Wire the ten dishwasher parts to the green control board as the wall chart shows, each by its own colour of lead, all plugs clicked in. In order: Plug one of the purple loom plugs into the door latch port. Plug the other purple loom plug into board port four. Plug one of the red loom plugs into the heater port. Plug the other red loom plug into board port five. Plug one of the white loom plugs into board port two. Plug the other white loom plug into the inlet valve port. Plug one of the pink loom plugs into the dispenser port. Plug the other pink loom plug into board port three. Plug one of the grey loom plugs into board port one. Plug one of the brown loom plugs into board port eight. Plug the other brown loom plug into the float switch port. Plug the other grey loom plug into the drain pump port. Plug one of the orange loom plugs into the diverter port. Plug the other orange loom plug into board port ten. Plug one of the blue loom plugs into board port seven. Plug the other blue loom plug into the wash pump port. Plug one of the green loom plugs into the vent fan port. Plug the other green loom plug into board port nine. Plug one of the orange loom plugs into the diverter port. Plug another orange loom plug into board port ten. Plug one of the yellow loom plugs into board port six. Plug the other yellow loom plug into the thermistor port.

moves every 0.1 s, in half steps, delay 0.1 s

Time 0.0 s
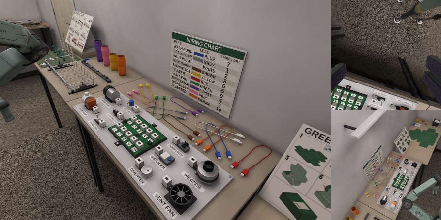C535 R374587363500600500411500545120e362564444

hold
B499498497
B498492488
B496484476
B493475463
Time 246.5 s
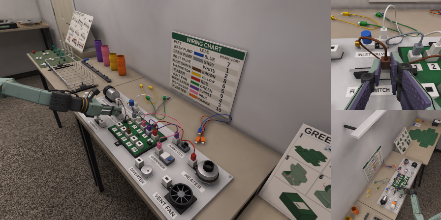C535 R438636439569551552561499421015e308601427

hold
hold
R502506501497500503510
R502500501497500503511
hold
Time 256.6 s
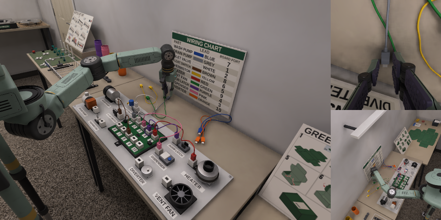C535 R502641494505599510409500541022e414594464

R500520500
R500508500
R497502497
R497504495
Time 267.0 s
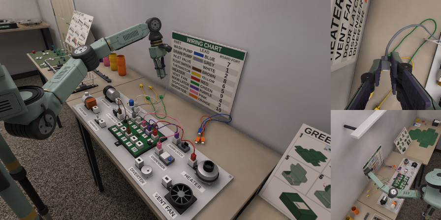C535 R493612496523596484446499416015e406581463

R491498492487440472500e398536525
R491500492490444472500e403538519
R491500489494446471500e402536512
R489498488497448470500e405528505
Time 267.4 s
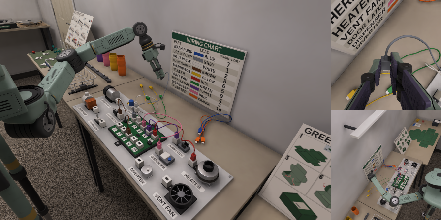C535 R491612494546588492484499401015e386588468

R489498485500450470500e415526500
R489498485501452472500
R489500485503456473500
R489500482506460476500
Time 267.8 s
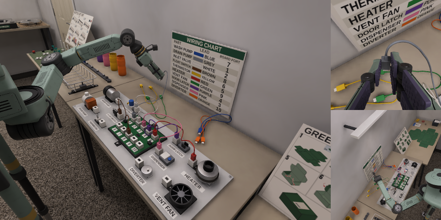C535 R489611491563577512519499402015e368592468

R489500479506466478500
R489500479506470481500
R489502479506472481500
R489500479507476483500
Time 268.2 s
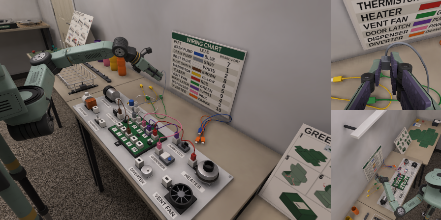C535 R486611487569564533545499410015e355591465

R489498479508480485500e480486490
R489500479506482487500e484476488
R490502478508484488500e488476489
R492502479506488490500e489478491
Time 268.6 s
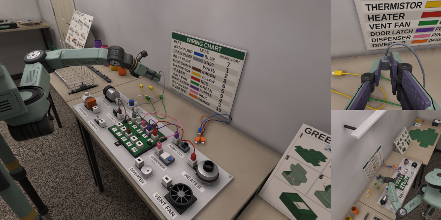C535 R484611483570555546556499417015e352587463

R493500481505490491500e492482493
R492500482504492493500e495482493
R493500483505492494500e500482494
R495500488504494495500e500482494
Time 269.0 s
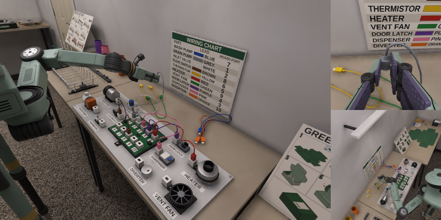C535 R482611479570550552560498420015e351585462

R497500492503496497500e498488496
R498500496e500492497
R498502496501500498500e498498499
hold
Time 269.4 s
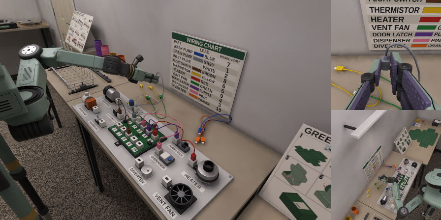C535 R482611477569547554562499422015e351582461

R499500502
hold
hold
hold
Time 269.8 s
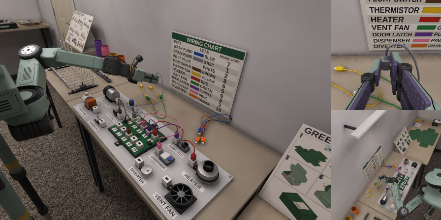C535 R482611477570547554562499422015e350582461

B495502500
B487505500
R498498499 B476510500
B465515500
B456519500
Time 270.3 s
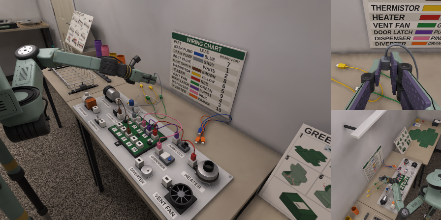C535 R477612476569547554562499422015e346582459

B447522500
B443524501
B438526501
B436527501
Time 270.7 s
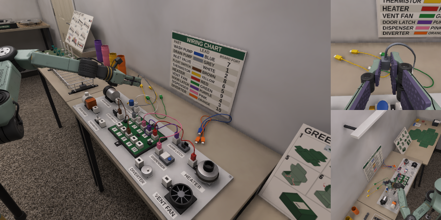C535 R453611468569547555562499422015e318582450

B435527500
B436527500
B441525500
B448522500
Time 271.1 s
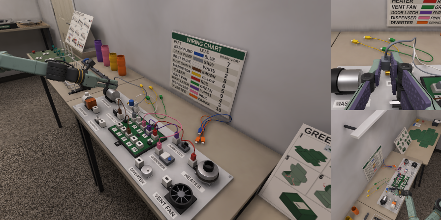C535 R428611460570547555562499422015e297582443

B455519500
B464515500
B474511501
B484506500
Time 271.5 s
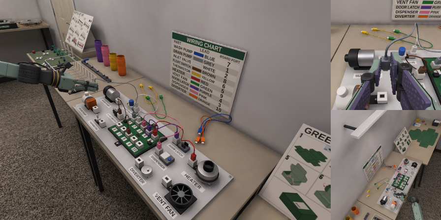C535 R408611453570547555562499422015e277582436

hold
hold
hold
hold
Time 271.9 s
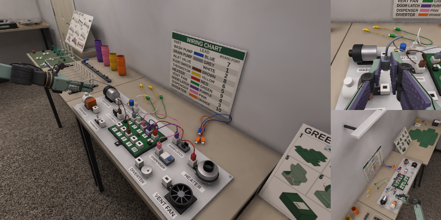C535 R405612452569547554562499422015e273582435

hold
hold
hold
R498540499500498500500
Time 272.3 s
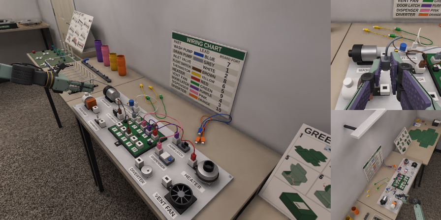C535 R405611452569547555562499422015e273582435

R498578499
R498602499498496499500e510564519
R498592499e508558515
R497566497e505544510
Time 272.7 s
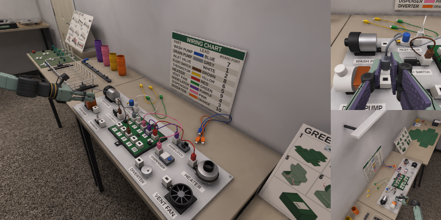C535 R404629452568547556564498423015e275593438

R498532499
R498514499
R500510500
R500512500499498502500
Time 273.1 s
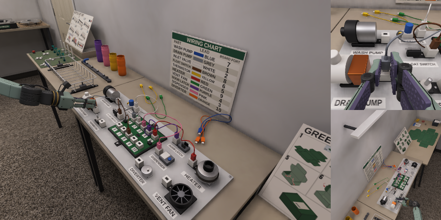C535 R404634451568547556564498423015e275597439

R502514501
R502522501496500505500
R502526501495500506500
R502524501493500508500
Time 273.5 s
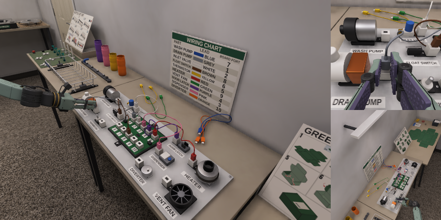C535 R404635451568548556564498423015e276598439

hold
hold
R502508501497500503510
R502502501497500503511
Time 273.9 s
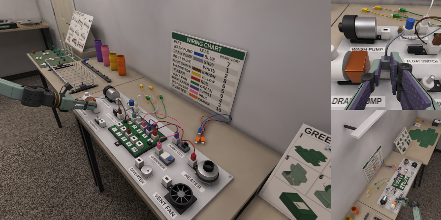C535 R404637451567550555565498424017e276598439

R502494501e498484499
hold
hold
R497496497
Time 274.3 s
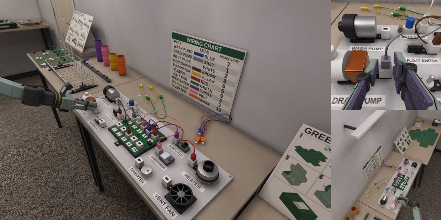C535 R404636451566551555564498424026e276596439

R470478476
R446454458496500502508
R454428468488500511500e462420467
R482412490477500520500e495396469
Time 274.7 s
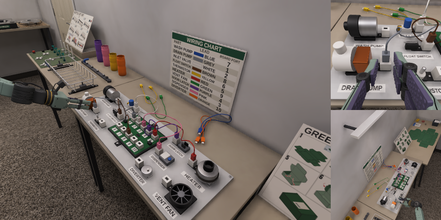C535 R397628446565554553565497424030e270588435

R503402503469498526500e525424487
R508402499468498528500e544456501
R519410485468500528500e572478518
R528424471472500526500e586472517
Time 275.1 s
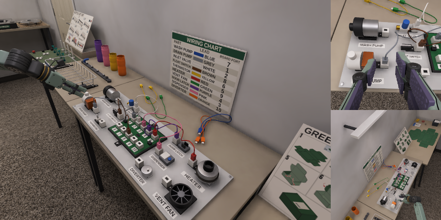C535 R397611446554573542566494425034e274578433

R524454476481500518500
R511482491
hold
R500500500
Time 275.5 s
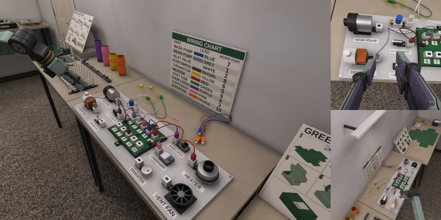C535 R401603442546582533567492426034e286573436

hold
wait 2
R503500500
hold
hold
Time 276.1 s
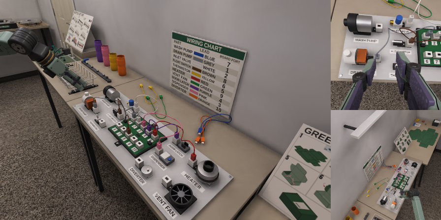C535 R401603442546582533567492426034e286574436

hold
B501499500
B504497500
B510492500
B518485500
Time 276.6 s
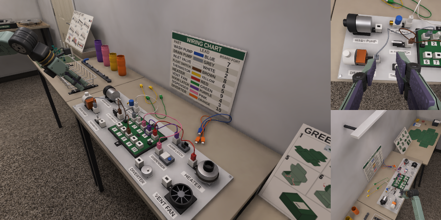C535 R402602442547582533567492426034e287573436

B526479500
R503502500 B532474499
B538469499
B543464499
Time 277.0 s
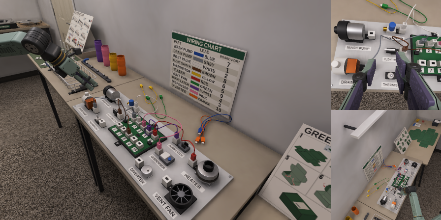C535 R417602442547582533567492426034e305574436

B547461499
B551458499
B553457500
B553456500
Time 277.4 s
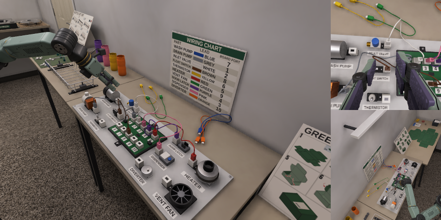C535 R439603443547582533567492426034e324573437

B553456499
B552457499
B549460499
B545463499
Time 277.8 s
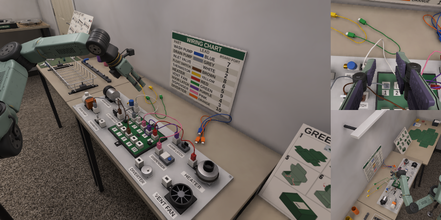C535 R472603444546582533567492426034e359573438

B541466499
B535471500
B529476500
B522482500
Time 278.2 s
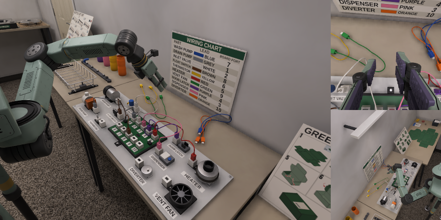C535 R493603444547582533566492426034e379573438

B514488499
B507494500
hold
hold
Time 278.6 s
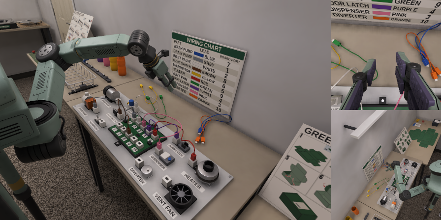C535 R500603444547582533566492426034e384573439

hold
hold
R527498473488500511500e558508513
R550494446477498523500e610504517
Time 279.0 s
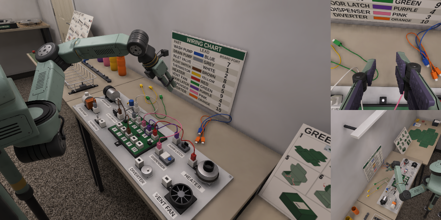C535 R499603444546582533567492426034e387574440

R566496431472498529500e643508514
R564498431471496530500e637502498
R564498431471496530500e629492483
R564498431472496529500e624484471
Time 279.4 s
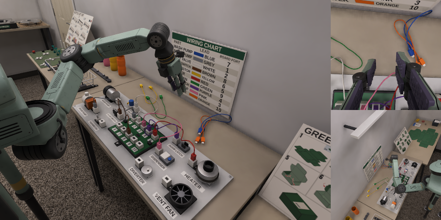C535 R511602432531594517569490428034e409575441

R562498432473498527500
R564500434473498527500
R562510435474496530500e614496446
R560522438474496530500
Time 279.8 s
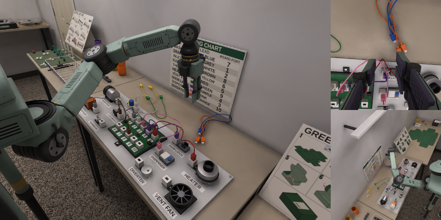C535 R526601416508600495573491432034e440572431

R548548452474496530500
R533572468474498530500
R520590486475498529500e560554478
R515594492476496530500e556546472
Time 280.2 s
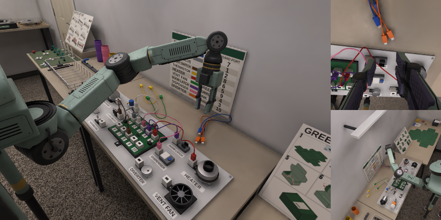C535 R534610408488597478576495435034e455578424

R512600492479496527500e548544473
R514598491483498522500e542542470
R508566494e527526484
R504524498497500503500
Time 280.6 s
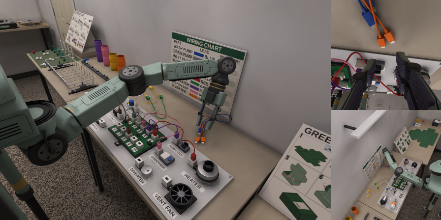C535 R537632406470587462578500437034e467589418

hold
hold
hold
R500500500
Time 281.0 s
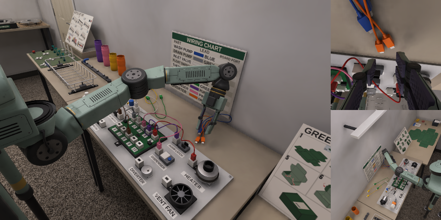C535 R537633406470587462578500437034e467589418

hold
R497500500
hold
hold
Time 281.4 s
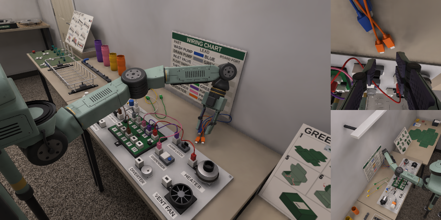C535 R537633406470588462578500437034e466589418

hold
R485512490507490495487
R469524478512478492500
R458532471514474491500
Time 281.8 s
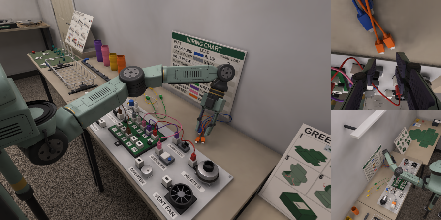C535 R534636404475590464582500442030e460587424

R466534472512476492500
R479538482507486495500
R490534494503494497511
R500522506
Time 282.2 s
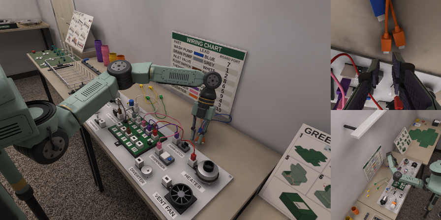C535 R529643400482593468588500452022e451586431

R505508512
R510502516
R511500518
R511502518
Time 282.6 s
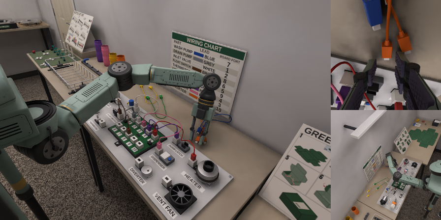C535 R531644403482593467588500452032e452588430

R511502518
R511502518
R510500519
R507500514
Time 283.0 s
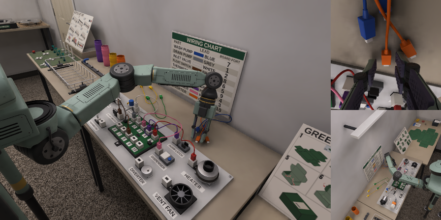C535 R533644406482593467588500452032e453588429

hold
hold
hold
hold
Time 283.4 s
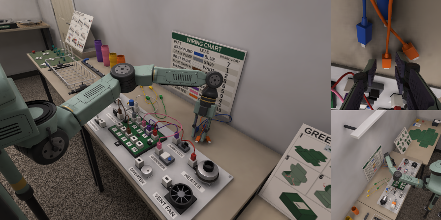C535 R533644407482593467588500452032e454589429

R500502500499500502494
R503506500489502506500
R503512500482502511500
R503510500485502508500
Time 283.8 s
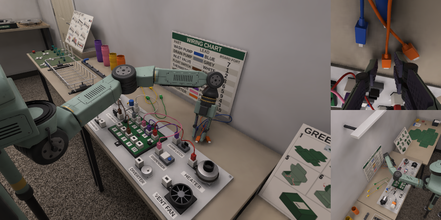C535 R534645407478590461587500451026e457592428

R500504500493502505500
R500506500499500502474
hold
hold
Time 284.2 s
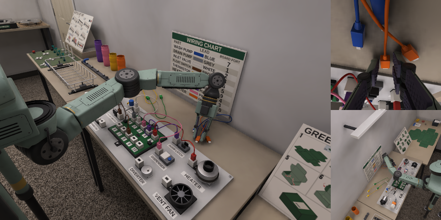C535 R534645407477588458587499451021e458593427

hold
hold
hold
R497484500507500498500
